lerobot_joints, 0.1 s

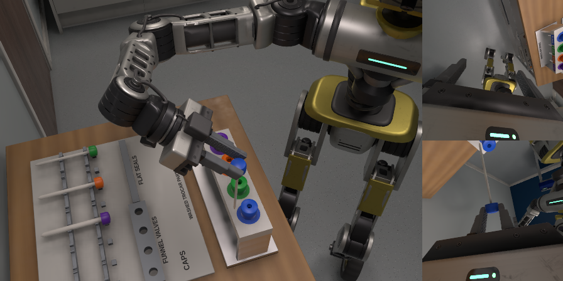R joints 89 58 -67 83 -39 90 -65, 449 -198 320, -14 83 -53, -99 -17 0, 26. L joints 151 40 -108 108 140 -99 64, 307 149 382, 0 0 -100, 0 -100 0, 110. Torso joints 422. Base. Camera 848 -81 910, -57 -23 -79, -37 93 0
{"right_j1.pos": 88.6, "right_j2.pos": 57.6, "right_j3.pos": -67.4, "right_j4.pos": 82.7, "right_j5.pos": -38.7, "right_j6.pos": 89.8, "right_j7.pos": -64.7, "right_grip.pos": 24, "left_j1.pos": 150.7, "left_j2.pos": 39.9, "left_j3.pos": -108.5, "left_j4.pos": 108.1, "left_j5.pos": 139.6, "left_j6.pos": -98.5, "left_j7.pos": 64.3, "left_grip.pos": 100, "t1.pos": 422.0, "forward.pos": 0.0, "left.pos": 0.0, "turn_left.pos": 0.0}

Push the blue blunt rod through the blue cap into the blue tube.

{"right_j1.pos": 88.3, "right_j2.pos": 58.5, "right_j3.pos": -67.2, "right_j4.pos": 85.5, "right_j5.pos": -38.6, "right_j6.pos": 88.3, "right_j7.pos": -63.6, "right_grip.pos": 0, "left_j1.pos": 150.8, "left_j2.pos": 39.9, "left_j3.pos": -108.4, "left_j4.pos": 108.2, "left_j5.pos": 139.7, "left_j6.pos": -98.5, "left_j7.pos": 64.3, "left_grip.pos": 100, "t1.pos": 422.0, "forward.pos": -0.2, "left.pos": 0.0, "turn_left.pos": 0.0}
